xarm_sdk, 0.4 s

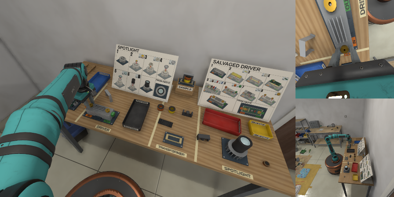R 374 371 76, 1 0 -100, -96 -28 -1, 30. Base. Camera 158 -193 674, 56 40 -73, 60 -80 2
arm.set_servo_cartesian([374.2, 370.9, 76.3, -179.6, -0.3, -73.5])
arm.set_gripper_position(228)
base.move(0.0, 0.0, 0.0)

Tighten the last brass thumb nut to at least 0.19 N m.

arm.set_servo_cartesian([374.3, 371.2, 76.1, -180.1, -0.1, -17.6])
base.move(0.0, 0.1, 0.0)
